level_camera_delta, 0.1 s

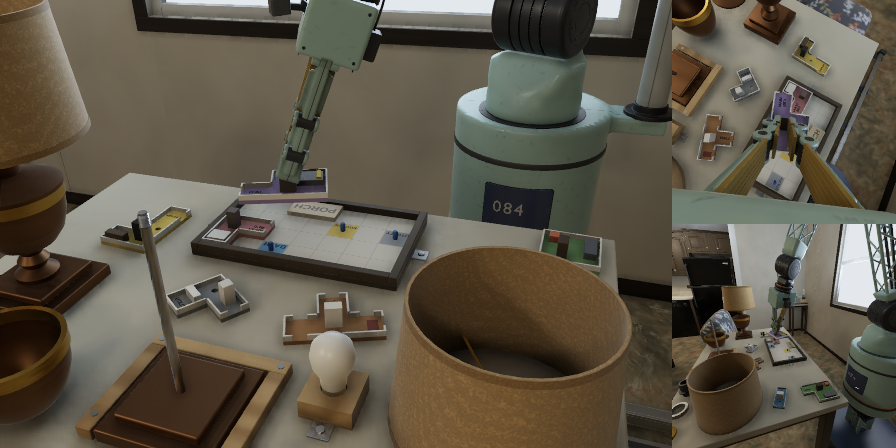R -74 348 785, -34 94 0, -2 -1 100, 13. Camera 492, -2 50 87, 100 3 0

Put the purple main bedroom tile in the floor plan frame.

R543516475499518498487
